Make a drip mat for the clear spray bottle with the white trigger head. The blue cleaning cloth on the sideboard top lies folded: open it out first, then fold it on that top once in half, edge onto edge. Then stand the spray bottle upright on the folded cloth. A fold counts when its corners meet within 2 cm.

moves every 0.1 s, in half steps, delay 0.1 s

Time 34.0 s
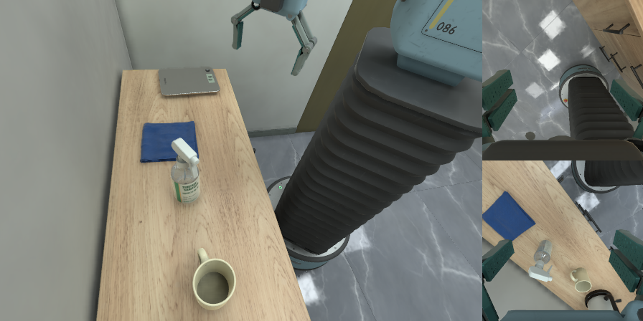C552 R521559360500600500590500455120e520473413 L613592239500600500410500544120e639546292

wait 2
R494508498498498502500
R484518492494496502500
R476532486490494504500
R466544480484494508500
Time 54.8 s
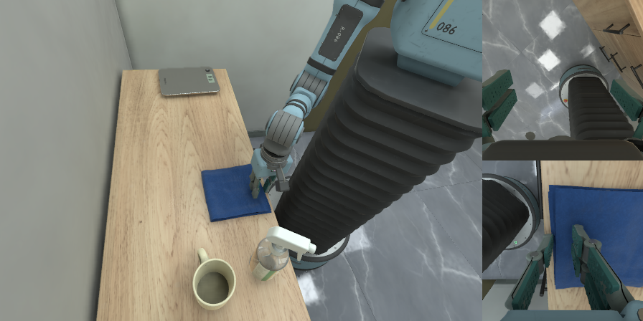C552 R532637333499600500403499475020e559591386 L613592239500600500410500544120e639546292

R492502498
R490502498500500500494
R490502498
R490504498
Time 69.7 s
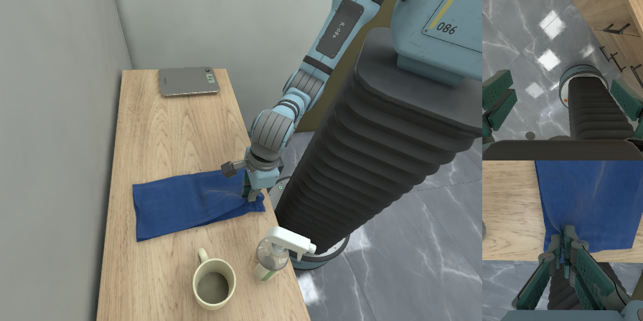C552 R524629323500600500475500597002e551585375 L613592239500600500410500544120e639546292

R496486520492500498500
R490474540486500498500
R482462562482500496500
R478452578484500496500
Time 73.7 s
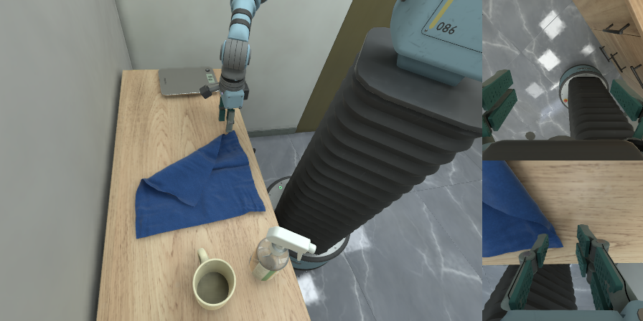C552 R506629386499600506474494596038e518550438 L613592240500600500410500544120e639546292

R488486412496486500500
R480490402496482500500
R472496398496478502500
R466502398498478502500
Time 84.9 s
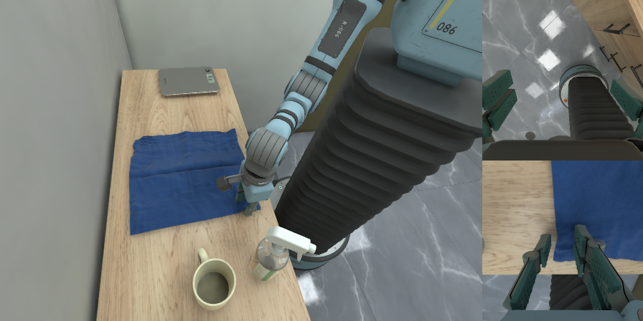C552 R522636319499600503475497597031e551583370 L613592239500600500410500544120e639546292

R500516504498500500492
R500510504
R498506506500500500485
R498506508
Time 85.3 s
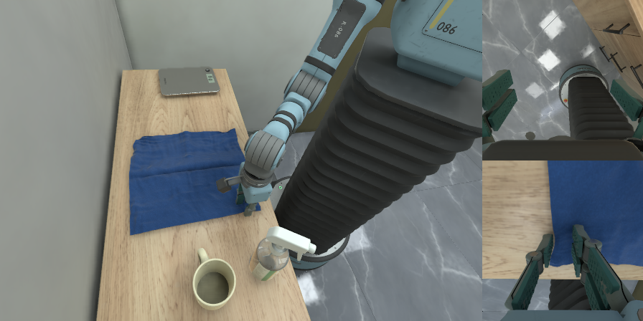C552 R522639320500600502474498597023e551584372 L613592240500600500410500544120e639546292

R498506508500500500492
R498506510
R498506510500500500495
R496506512
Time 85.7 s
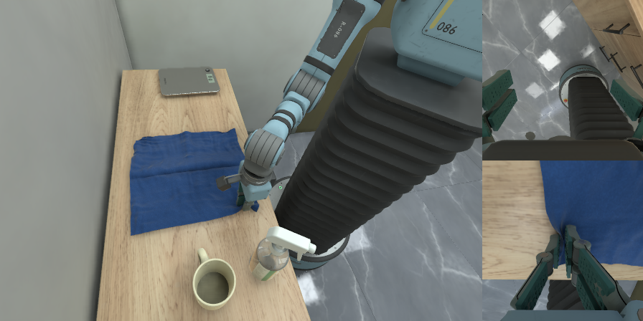C552 R522639322499600502474498597006e551584373 L613592239500600500410500544120e639546292

R496506510
R498506508
R498504506
R498486506
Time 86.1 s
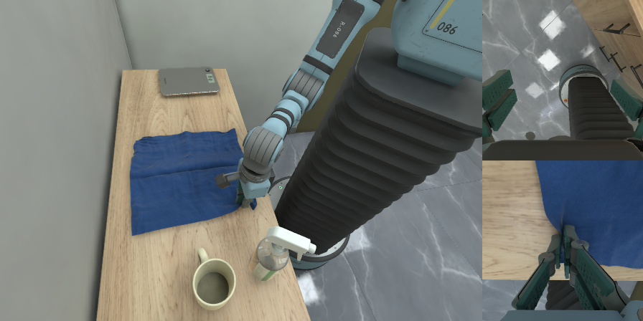C552 R521639323499600502474498597002e551585375 L613592239500600500410500544120e639546292

R498468506
R498454506
R500454506
R500470504
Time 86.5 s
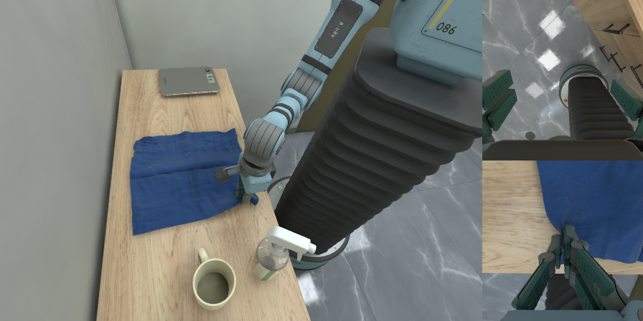C552 R521634324499600502474498597002e550585376 L613592239500600500410500544120e639546292

hold
R500498500
hold
R500496504498500500500
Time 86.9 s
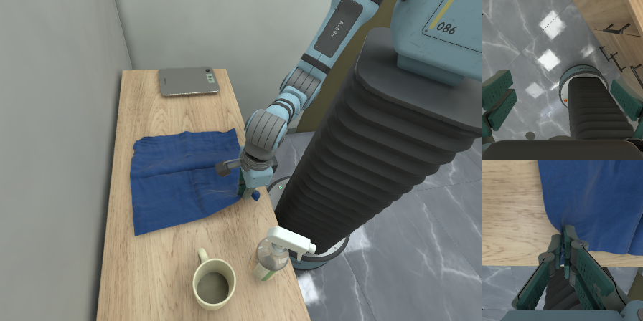C552 R521630325500600502474498597002e549585375 L613592239500600500410500544120e639546292

R494486522492500498500
R488470544486500498500
R482454568484500496500
R478444584484500496500
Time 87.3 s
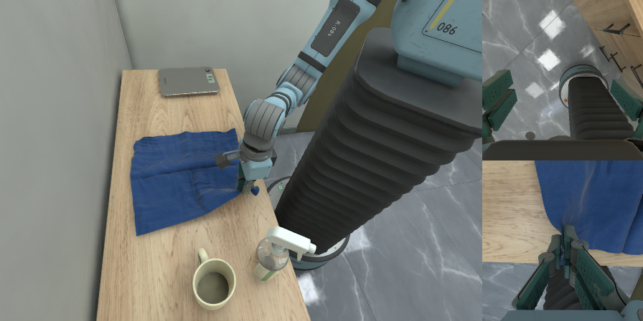C552 R520627329500600497475503597002e546586382 L613592239500600500410500544120e639546292

R476440594488500496500
R476448594
R476464600
R476488604504500496500
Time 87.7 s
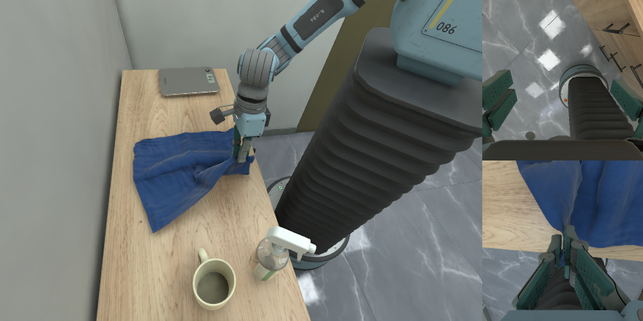C552 R515615346500599487475512596002e531579408 L613592240500600500410500544120e639546292

R476516602506500496500
R478538598506500496500
R478556588506500498500
R482566576
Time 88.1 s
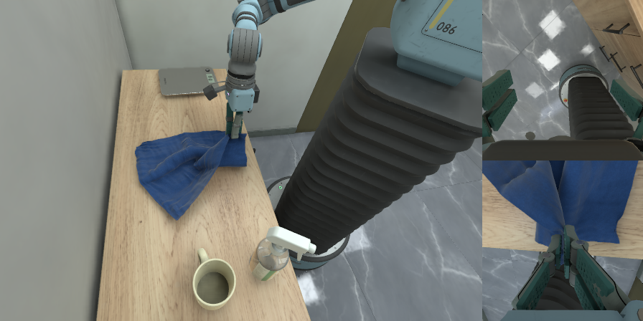C552 R510618367501599490475510596002e518556432 L613592240500600500410500544120e639546292

R484562560504500502500
R490548544504500502500
R496524524
hold
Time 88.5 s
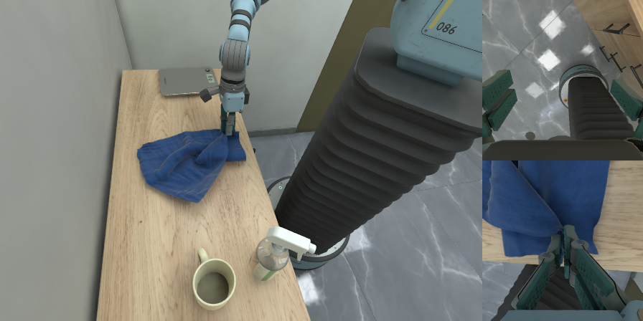C552 R507630380502600492475508597002e518550438 L613592239500600500410500544120e639546292

R500500502
hold
hold
hold
R498512512
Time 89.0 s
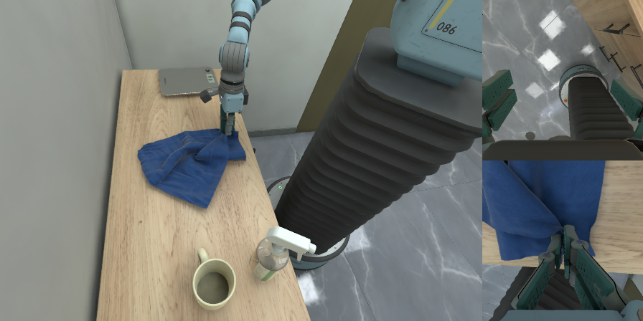C552 R507631381501600493475507597002e519550439 L613592239500600500410500544120e639546292

R496524524
R494530530
R496526530500500500514
R496518522
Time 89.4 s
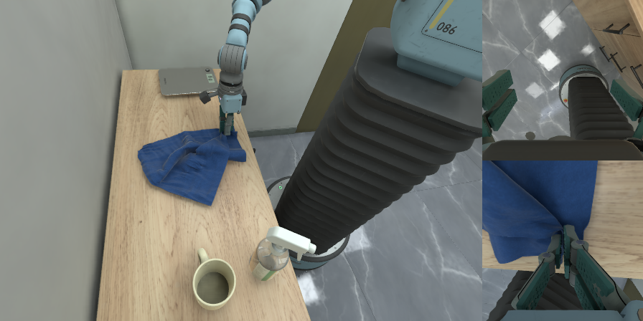C552 R506635385502600493475507597002e520550440 L613592239500600500410500544120e639546292

R498504512502500500507
R498488506506500500500
R498480506512500502500
R496490514512500502500
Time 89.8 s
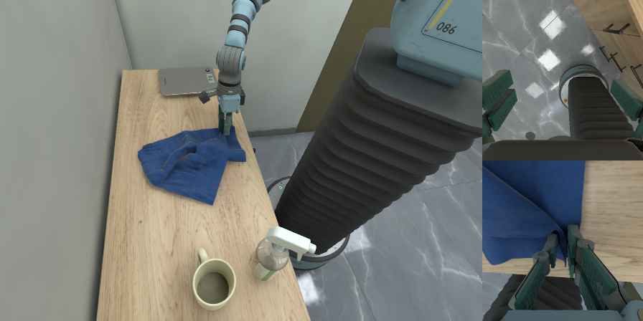C552 R505636388502600494475506597011e519549441 L613592240500600500410500544120e639546292

R494504524
R494518526504500500500
R496520518506500500500
R498514508508500500500
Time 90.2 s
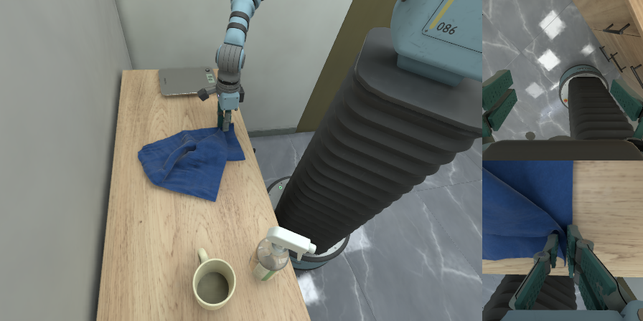C552 R504637392501600500475500597012e519548441 L613592239500600500410500544120e639546292

R500500502508500500514
R502482496508500500500
R502466490508500500522
R502456488508500500500
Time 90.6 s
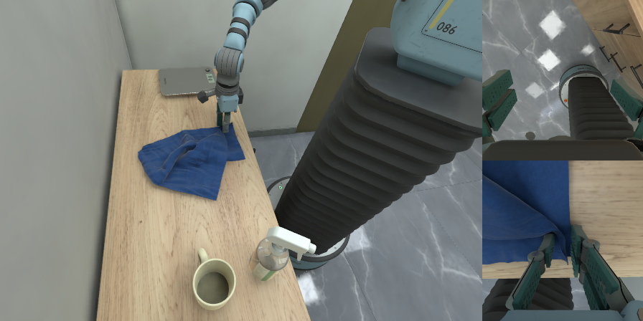C552 R504637393501600505475495597026e521552440 L613592239500600500410500544120e639546292

R504458488508500500500
R502472492
hold
hold
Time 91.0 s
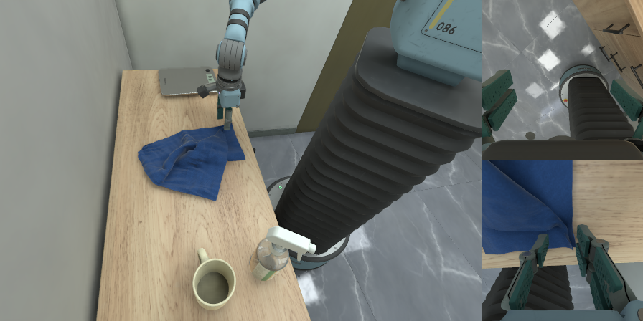C552 R505629390501599510475490596038e517548438 L613592239500600500410500544120e639546292

hold
R498492492500518502496
R496482482500538506500
R494478472500558510500
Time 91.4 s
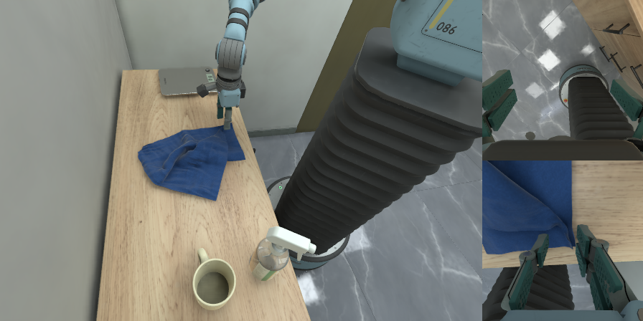C552 R504629390501599510476490596037e517548438 L613592240500600500410500544120e639546292

R494478466498570510500
R492480464496576510500
R492482466496576510500
R492486466494576510500
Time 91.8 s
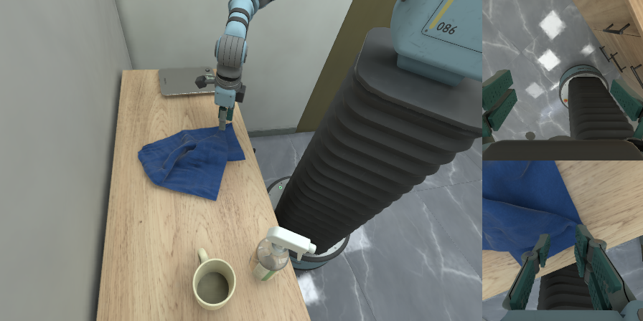C552 R503624383499600509525491597033e517552435 L613592239500600500410500544120e639546292

R492488464494576510500
R492488464494576510500
R492490464492576508500
R492492466492576508500
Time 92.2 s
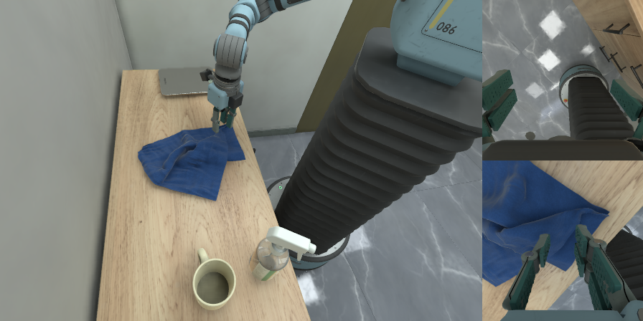C552 R501621376496600507572498570034e519559430 L613592240500600500410500544120e639546292

R492492466492576508500
R492492466492576508500
R492494466490576508500
R492494466490574506500
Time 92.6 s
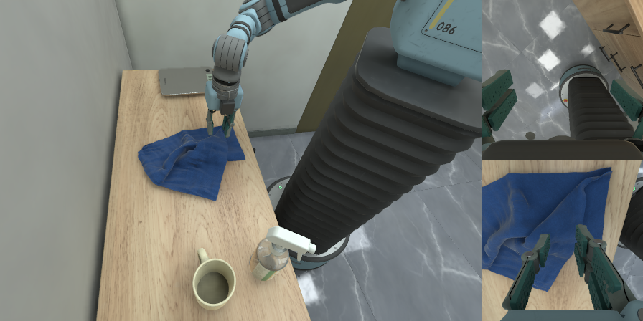C552 R499620369494600504598505521033e521565424 L613592239500600500410500544120e639546292

R494496466490574506500
R492496464490576506500
R492496464490576504500
R492496464488576504500
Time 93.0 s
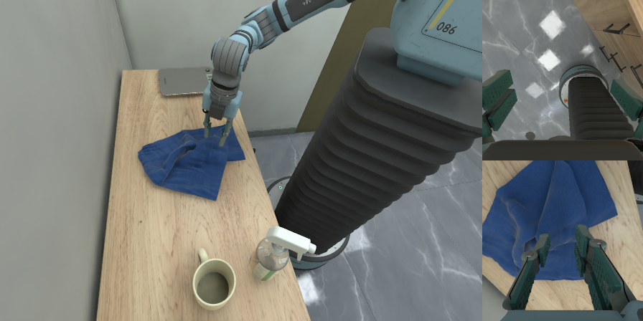C552 R498619362491600501594509468033e523570417 L613592239500600500410500544120e639546292

R492496466488574504500
R492496466488576504500
R492496466486574504500
R494498470488564504500
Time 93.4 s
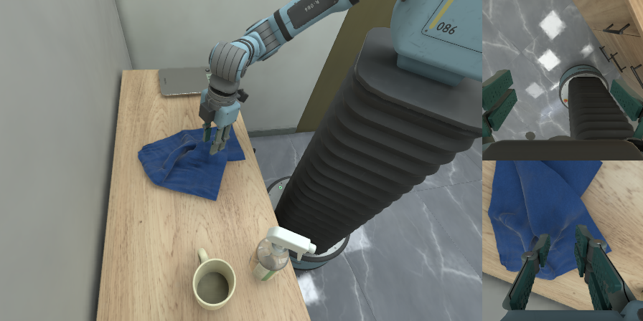C552 R496618355489599499564506423033e525574409 L613592239500600500410500544120e639546292

R496498478490550502500
R498498488494528500500
hold
R500500500
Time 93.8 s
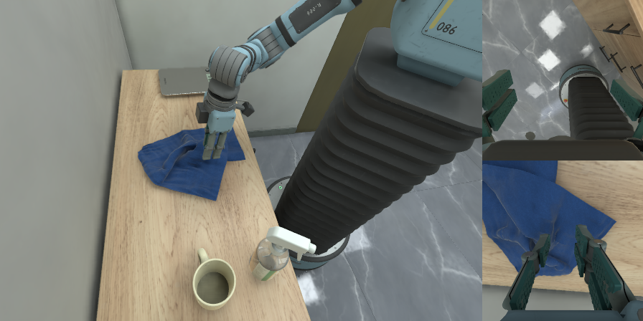C552 R495618350487599497532501405034e526576405 L613592239500600500410500544120e639546292

hold
R498500500500502502482
R484498502498516502500
R466498506494532504500
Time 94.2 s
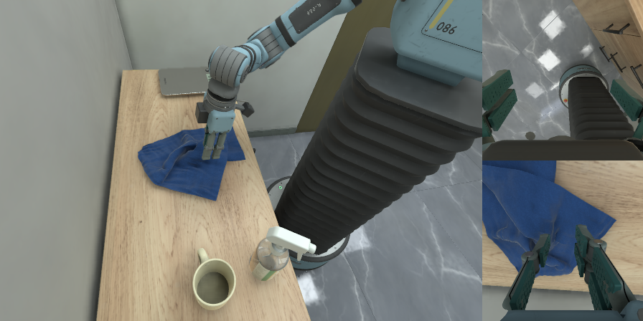C552 R495618350486599497531501405033e526576405 L613592239500600500410500544120e639546292

R448502508490548504500
R436506512488560506500
R432508512486564508500
R430510512486566508500
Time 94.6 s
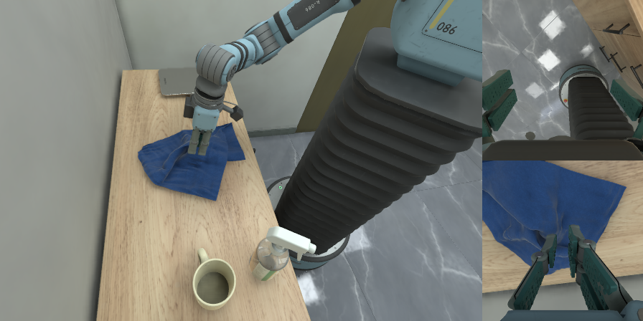C552 R485618351483598496501496400016e523573405 L613592239500600500410500544120e639546292

R430512510484566508500
R430514510482566508500
R430516512482566510500
R430518512480564510500
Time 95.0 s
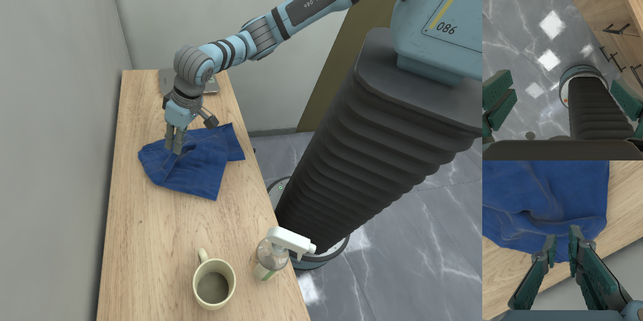C552 R471621353477597495456485411015e520570404 L613592239500600500410500544120e639546292

R430520512480566508500
R432520512478564508500
R442516510480554508500
R456514506484542506500
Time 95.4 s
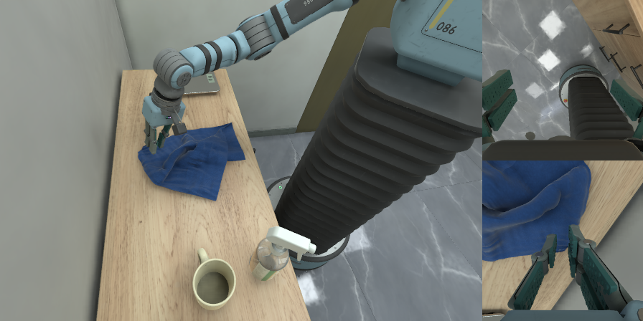C552 R457625356470595494423473443016e518568399 L613592239500600500410500544120e639546292

R474520504492524504500
R490530502
R498536500
R500536498
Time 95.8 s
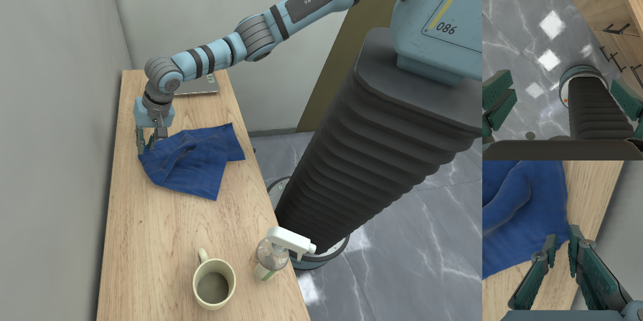C552 R451630357468594494414468461016e518567395 L613592239500600500410500544120e639546292

R500532500500500502500
R500526500498502502500
R492516508494510506500
R482506516490518508500
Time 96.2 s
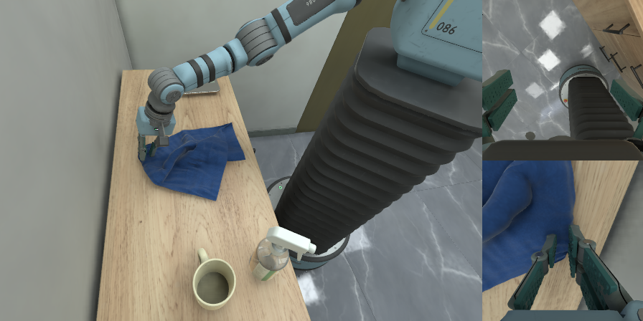C552 R451637357467594494414467461015e519567392 L613592239500600500410500544120e639546292

R476498522488522510500
R476500524488524510500
R476498524488526510500
R476498526486526508500
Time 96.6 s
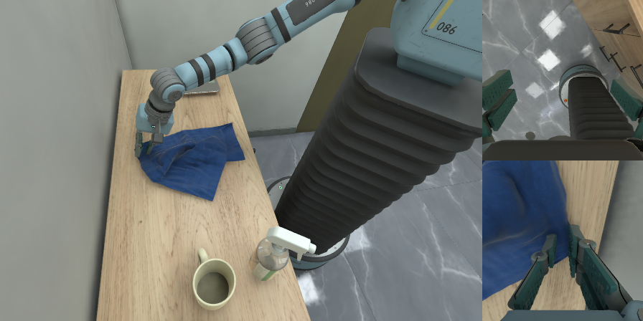C552 R446637360460591492412459477016e519568395 L613592239500600500410500544120e639546292

R476498526486524508500
R480494526488522508500
R490476516492514506500
R502454502496506500512
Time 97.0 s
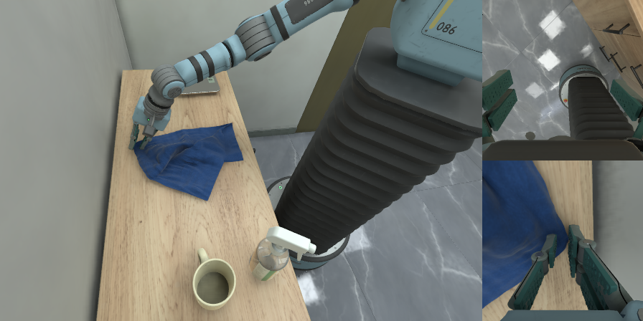C552 R442637365454589491411454494015e518568399 L613592239500600500410500544120e639546292

R528442484500504486500
R548440470504506474518
R550450468504506472500
R542460474502504476500
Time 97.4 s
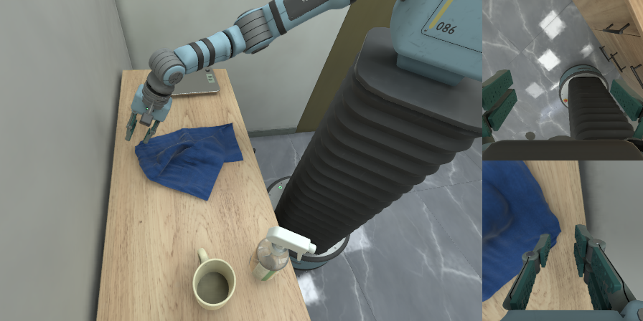C552 R446626364459591492409459502034e517566404 L613592240500600500410500544120e639546292

R524480486502502484500
R510492494
hold
hold
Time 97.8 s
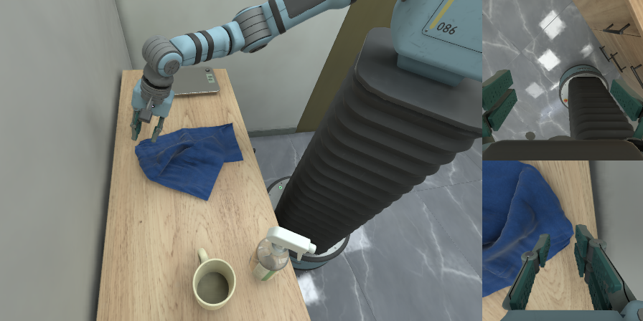C552 R451621360469595495405469503034e515564401 L613592239500600500410500544120e639546292

R520504490500502496500
R540506476500506492500
R564512462502510486500
R578514454502512484500
